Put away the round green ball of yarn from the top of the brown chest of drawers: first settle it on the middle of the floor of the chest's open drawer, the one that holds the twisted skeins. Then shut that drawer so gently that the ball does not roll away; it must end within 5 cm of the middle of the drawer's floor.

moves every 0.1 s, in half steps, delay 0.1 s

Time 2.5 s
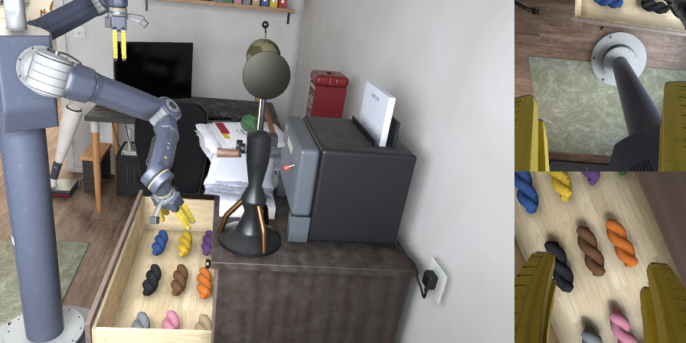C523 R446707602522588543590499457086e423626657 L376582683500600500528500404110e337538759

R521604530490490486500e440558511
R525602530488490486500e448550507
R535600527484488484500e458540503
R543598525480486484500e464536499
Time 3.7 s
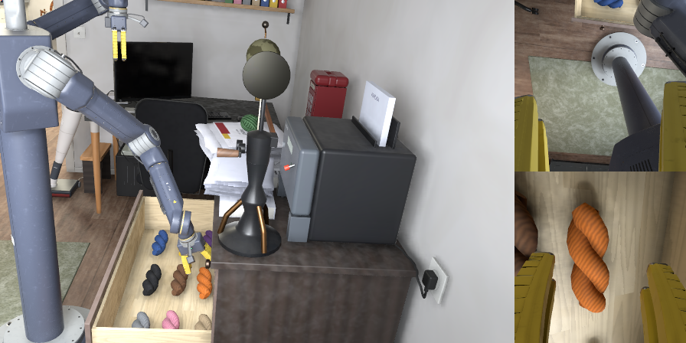C523 R471764615536592518593464498086e405652651 L376582683500600500528500404110e337538759

hold
R502498502
hold
R506508504
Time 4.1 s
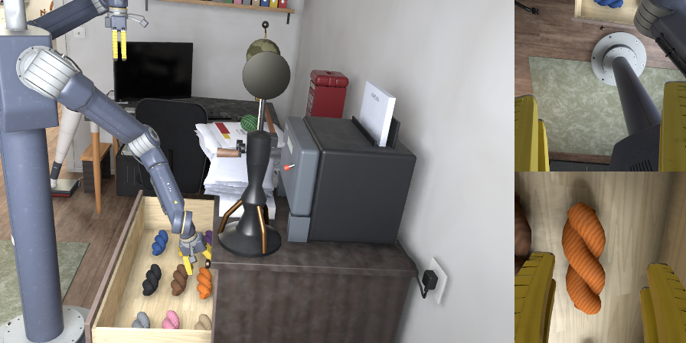C523 R471764615537591517593463499086e405652651 L376582683500600500528500404110e337538759

R514520508
R516532508
R516540504
R512540500
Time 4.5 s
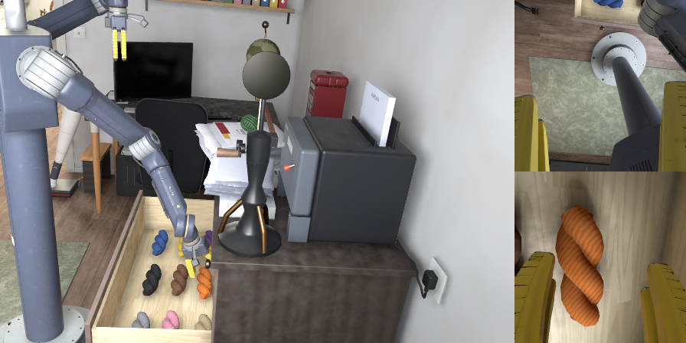C523 R474770616537591517593463499086e406654648 L376582683500600500528500404110e337538759

R510534500
R516518502500500494500
R526502501500502486500
R534492499500504482500
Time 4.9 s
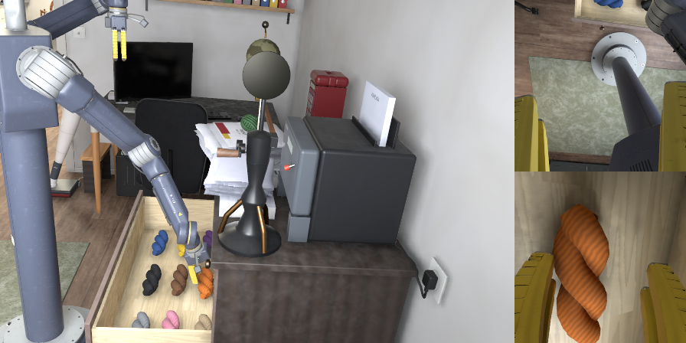C523 R477776616538591517592462499086e408658642 L376582683500600500528500404110e337538759

R534490499502502482500e498506494
R512494500e496504500
R484500498500500500500
R462504499500500506500
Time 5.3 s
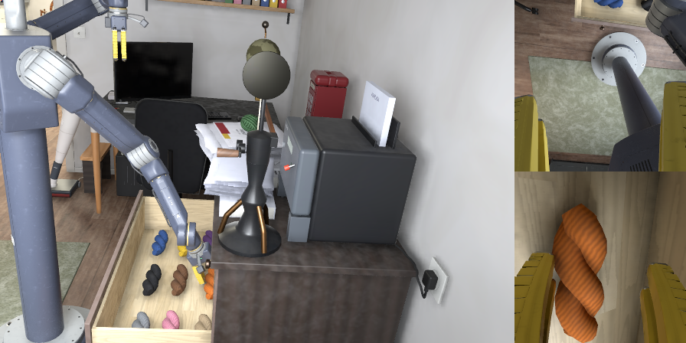C523 R482774616548586517588452497086e407660641 L376582683500600500528500404110e337538759

R452506499500500510500
R450506499498498510500
R452506499498498510500
R456506499500498510500
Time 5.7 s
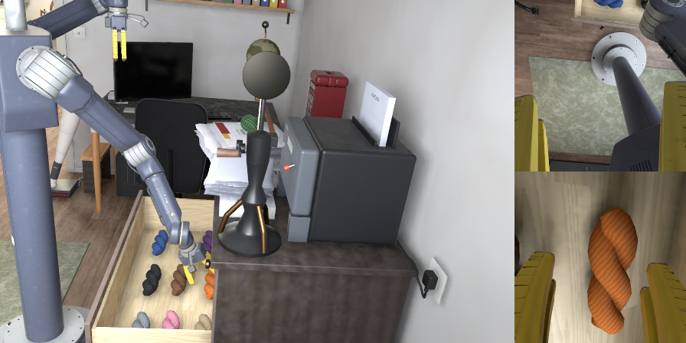C523 R473775616543589516590457498086e403660645 L376582683500600500528500404110e337538759

R462504497500498508500
R474502499500498506500
R488502500
hold
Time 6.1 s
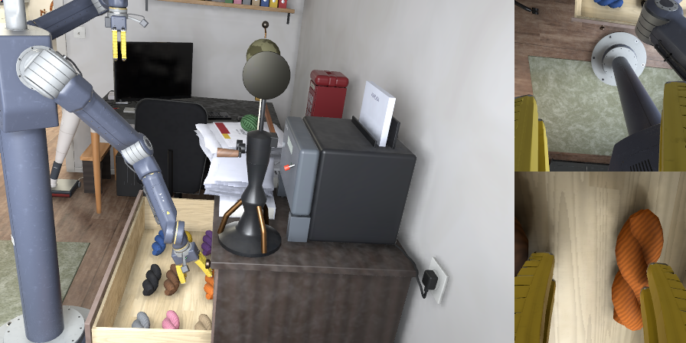C523 R465776616537591517593463499086e400660647 L376582683500600500528500404110e337538759

hold
R500496500
R502476500498500506500
R502452500500500512500e529460525
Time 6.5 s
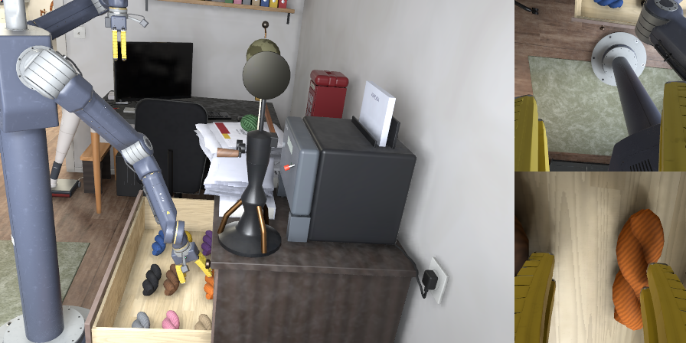C523 R464775615536592517593464499086e400659647 L376582683500600500528500404110e337538759

R496424498504502516500e535446535
R486406492512504516500e529442537
R476402488522510508500e519456530
R470410485528518499524e508472520
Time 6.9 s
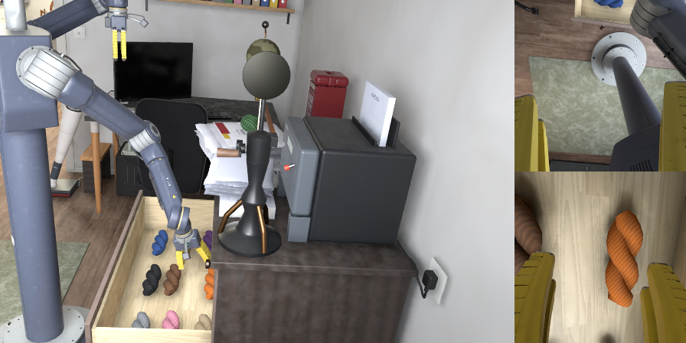C523 R463757615528594522596473495086e405649654 L376582683500600500528500404110e337538759

R466418485530522495500e504484512
R468422485532522495500e506490504
R472420485530522497500e512490500
R474414485530524501500e518484500
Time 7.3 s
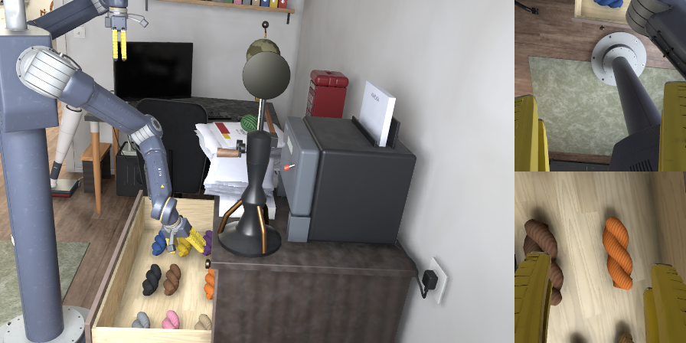C523 R455739611535586537593473474098e406644658 L376582683500600500528500404110e337538759

R478408486528524507500e526476499
R484402486526524513500
R488398488524524518500
R490396488522524520500
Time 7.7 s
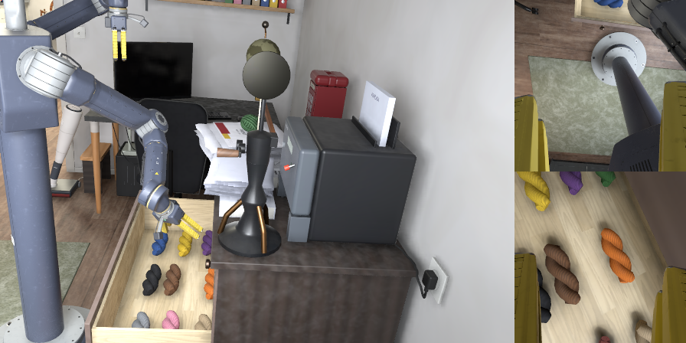C523 R451722608538581545588484455110e411639659 L376582683500600500528500404110e337538759

R492396490520524524500e558438493
R494396490521522526500e572418487
R498396492519522528500e576402482
R500398492515522528500e572388483
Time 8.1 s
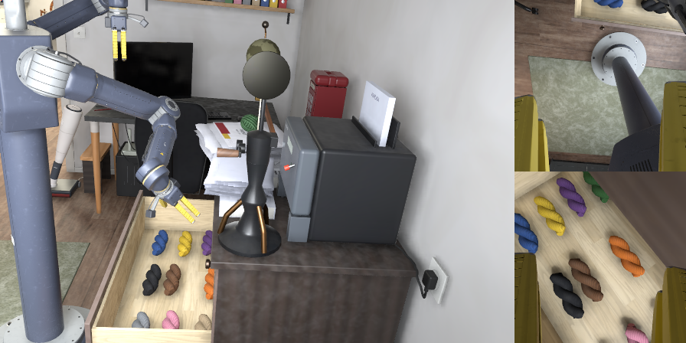C523 R449696606532580551577509437110e422625658 L376582683500600500528500404110e337538759

R500396494513520530500e564380483
R500394496513520530500
R502390496511522530500
R502388498507524530500
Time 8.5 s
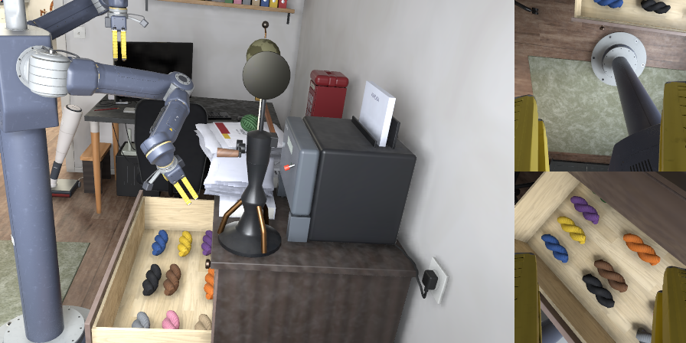C523 R449676605525581553564527428110e435601655 L376582683500600500528500404110e337538759

R506388502503524528500
R508390506501526526500
R514392514494528522500
R524396520488528514500
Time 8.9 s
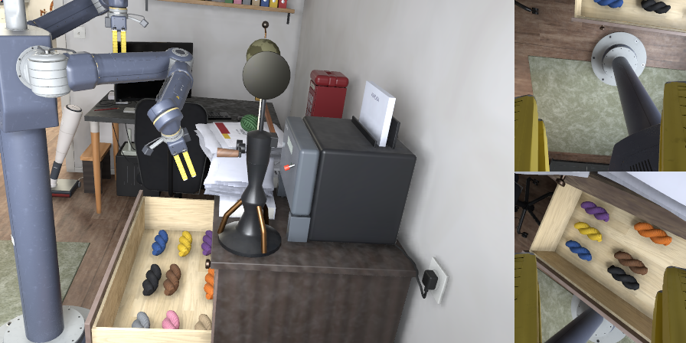C523 R450652605518584551542540419110e435580658 L376582683500600500528500404110e337538759

R546412521486530504500
R570432517488532496500
R590454508494532486500
R602472504498530478500
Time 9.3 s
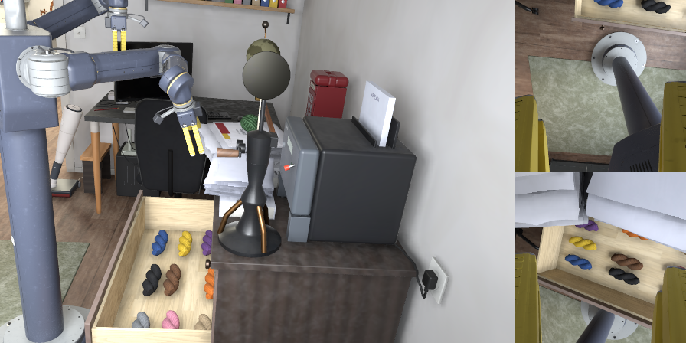C523 R462631609526589536517533407110e422579670 L376582683500600500528500404110e337538758

R604486516500526476500
R599490538498522478500e474634497
R579488568496516484500e456630501
R558486591492510488500
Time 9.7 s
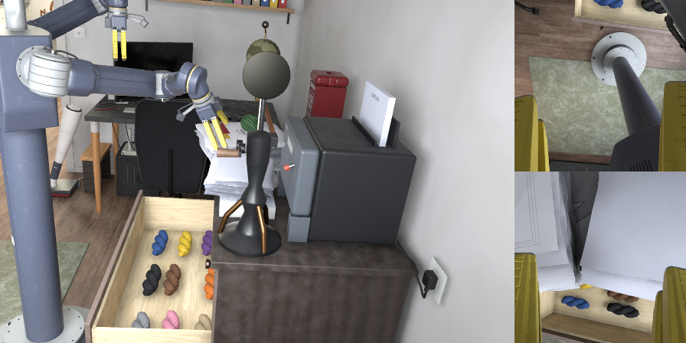C523 R483628614545585527504529404110e419602670 L376582683500600500528500404110e337538759

R540486603490506492500
R530486609490504496500
R524484612490502498500
R520484612490500500500
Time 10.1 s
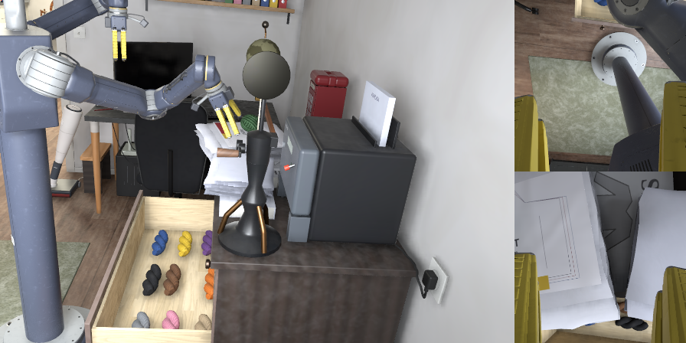C523 R491625634548586519500521402110e409622671 L376582683500600500528500404110e337538758

R518484614490500502500
R514484612490502502500
R512484610490500502500e498504500
R510484610488500502500e510500494
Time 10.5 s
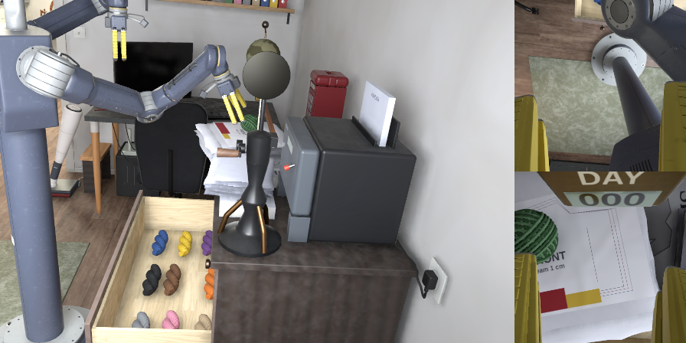C523 R495621658546588511498513401110e405625672 L376582683500600500528500404110e337538758

R508484608488500504500e514488498
R506484604490500504500
R506488580494500502500
R503494552496498502500
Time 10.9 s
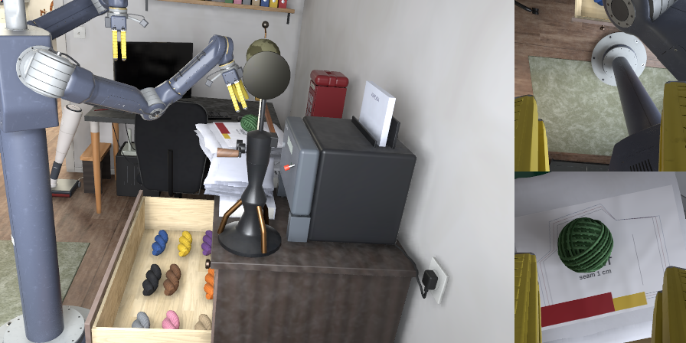C523 R496617683543590501497502400110e407622672 L376582683500600500528500404110e337538758

R503496526
R500498508
hold
R500500500500500500500
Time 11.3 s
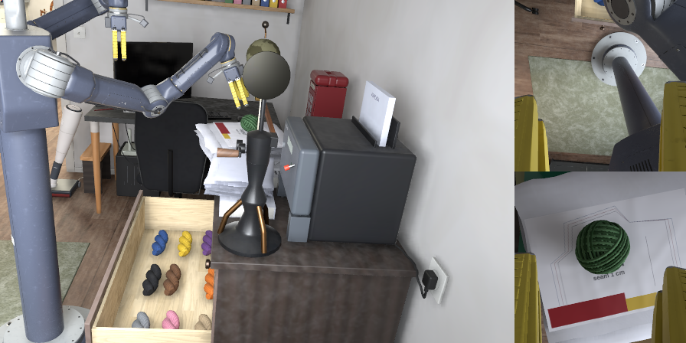C523 R497617688543591500498501400110e408619672 L376582683500600500528500404110e337538759

hold
R502504500
R508520500
R518538500
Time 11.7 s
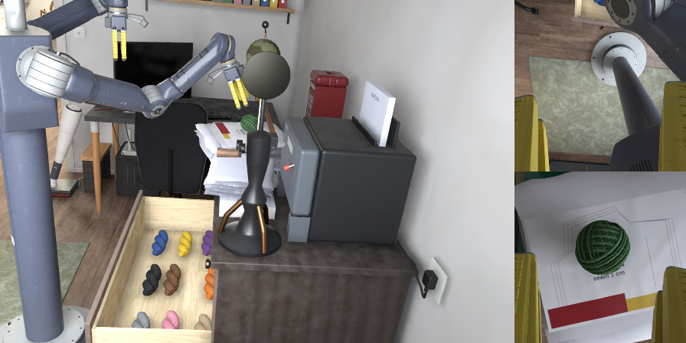C523 R497617688542591500498501400110e408619672 L376582683500600500528500404110e337538759

R528558497
R532568497
R530564497
R526552497
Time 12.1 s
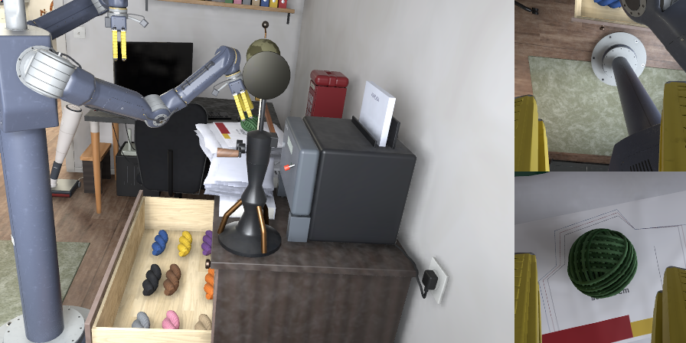C523 R503630688542591499498500400110e412627666 L376582683500600500528500404110e337538759

R520542500
R514532502
R506516500
R502504500
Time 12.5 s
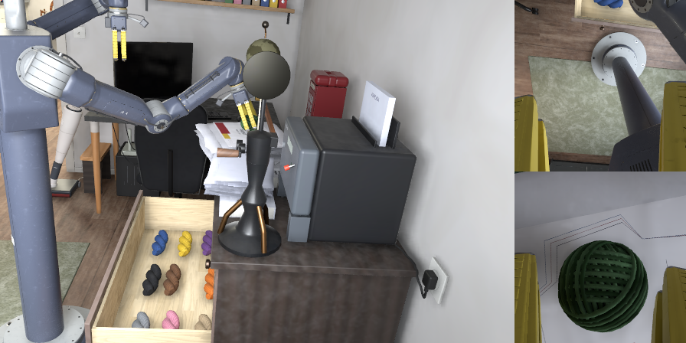C523 R507638688542591499498501400110e414631661 L376582683500600500528500404110e337538759

hold
R500500500500500500460
R500498498500500500460
R500498500500500500460
R500500500
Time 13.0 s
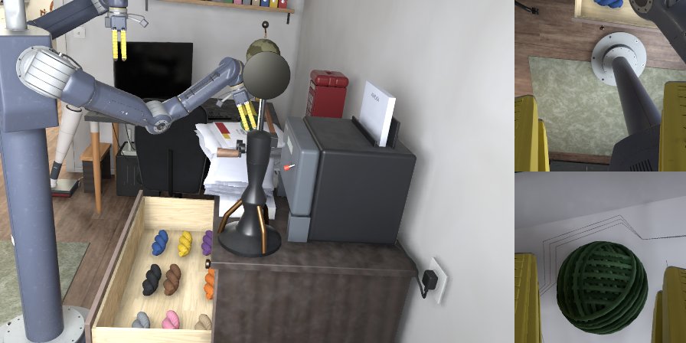C523 R507639688542591500498501400110e414631661 L376582683500600500528500404110e337538759

R500500500500500500460
R500500500500500500468
hold
hold
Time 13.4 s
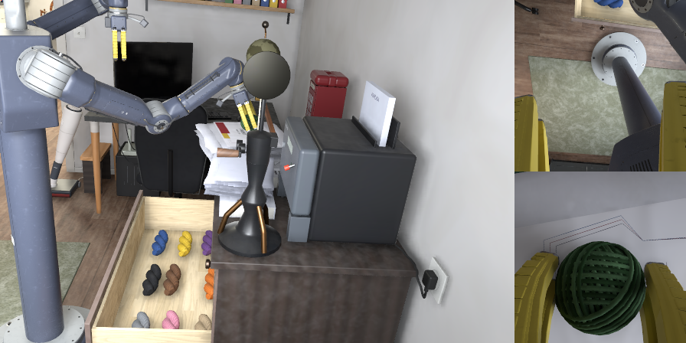C523 R507639688542591500498501400080e414631661 L376582683500600500528500404110e337538759

R498496500
R494478500
R488458500
R486450498
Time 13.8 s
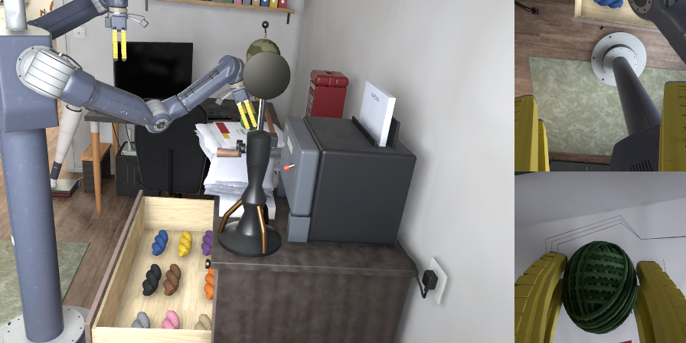C523 R506635688543590500498501400067e414630662 L376582683500600500528500404110e337538759

R488458500
R494476500
R498492500
hold
